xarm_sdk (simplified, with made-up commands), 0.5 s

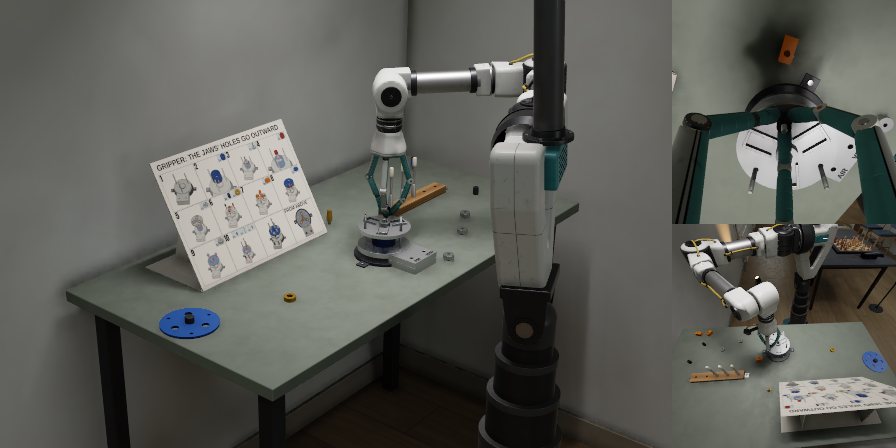R 410 -439 92, 0 0 -100, -91 41 0, 9, tips 0 -11 199, 9 6 199, -10 6 199. Base. Camera -204 1749 1043, 29 -87 -40, -95 -32 1
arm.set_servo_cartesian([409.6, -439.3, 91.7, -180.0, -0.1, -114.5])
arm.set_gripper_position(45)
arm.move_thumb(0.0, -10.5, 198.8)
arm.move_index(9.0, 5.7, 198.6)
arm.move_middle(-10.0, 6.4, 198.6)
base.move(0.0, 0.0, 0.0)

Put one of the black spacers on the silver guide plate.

arm.set_servo_cartesian([409.1, -438.8, 87.5, -179.9, 0.0, -114.5])
arm.set_gripper_position(0)
arm.move_thumb(0.0, -6.6, 197.3)
arm.move_index(2.1, 3.2, 196.6)
arm.move_middle(-2.5, 1.4, 196.0)
